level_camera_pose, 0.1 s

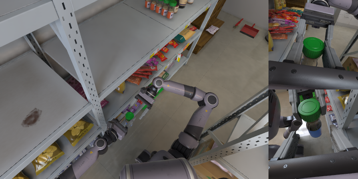R 53 795 353, -56 55 -62, -74 0 67, 75. L 18 769 317, 62 14 77, 78 0 -63, 44. Camera 1023, 5 84 54, 100 -6 0
R513699338444555438426500567075 L504692329562514577578500437044

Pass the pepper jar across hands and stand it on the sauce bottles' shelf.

R509704334444554438426500567075 L504692329562514577578500437035
